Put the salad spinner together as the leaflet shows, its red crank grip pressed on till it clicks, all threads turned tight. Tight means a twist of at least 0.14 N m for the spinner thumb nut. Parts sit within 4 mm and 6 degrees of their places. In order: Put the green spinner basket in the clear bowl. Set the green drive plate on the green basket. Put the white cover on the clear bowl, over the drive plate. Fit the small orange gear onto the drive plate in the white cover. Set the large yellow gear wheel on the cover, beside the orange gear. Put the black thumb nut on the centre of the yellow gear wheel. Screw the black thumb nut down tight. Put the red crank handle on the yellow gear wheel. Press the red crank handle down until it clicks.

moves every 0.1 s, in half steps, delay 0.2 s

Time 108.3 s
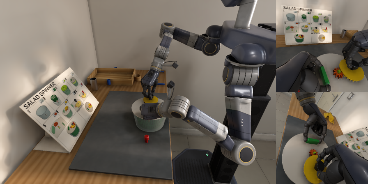C530 R515614440500600500432500427017t512531623i528563625m502562624r490541557l478541552e547547536 L512620412507573568599500490033t515486624i515421625m506455563r490457556l478459551e596629359

R500498498500596500500e469492417
R500498498500600500500e472486405
R500498498500594500500t507542478m502484492r500501499
R502498496500572500500t503542478i503471489
R502498496500546498500e494490449
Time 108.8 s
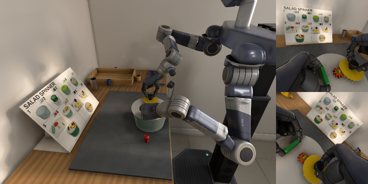C530 R515614440500600499401500510019t519530624i517567625m503560624r490542556l478542551e539548515 L512620412506573568599501490033t515486624i515421625m506455563r490457556l478459551e596629358

R500498498500522498500
hold
Rt503542478
R502498500500502500500
hold
Rt502542479i503470488
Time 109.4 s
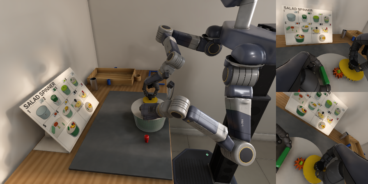C530 R515614440500600500405500530019t516530624i516567626m503561624r490543556l478542551e539547509 L512620412506573568600501490033t515486624i515421625m506455563r490457556l478459551e596629358

Rt500529489i503477493m502489495
R502498500500498498500t500507498i499495499m500498499
R502498498500494498500t503499500i492502500m499502500
R502498500500492498500t504498500i495503500m499503500
R502498500500486500500t503497500i497504500m499504501
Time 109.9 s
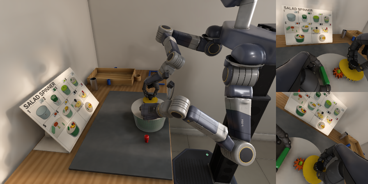C530 R515614440500600500404500529020t512529624i520567626m503561624r490543556l478542551e539547509 L512620412506573568600501490033t515486624i515421625m506455563r490457556l478459551e596629358

R504500500500470500500t503495500i499504500m500505501r500499501l500500501
R504500502500450500500i503503499m501506501r500498504l500499504e510496553
R502500504500434498500t500498500i505500499m503505500r500499504l500499503
R502498504500424498500t499500500i504497499m503502500r500499507l501498505e520504576
R502498502498420500500t499501500i503497500r500499505l500499503
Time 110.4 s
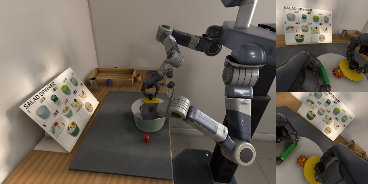C530 R515614439500600500400500506031t516523624i517572626m503567625r490542557l478541552e540546515 L512620412507573568599501490033t515486624i515421625m506455563r490457556l478459551e596629358

R504498500498424500500i503498500r500500503l500500503e523516568
R504500500498436500500r500500502l500500502
R502498500498454502500r500500502
R500498502500476502500l501500501
Rl501500501
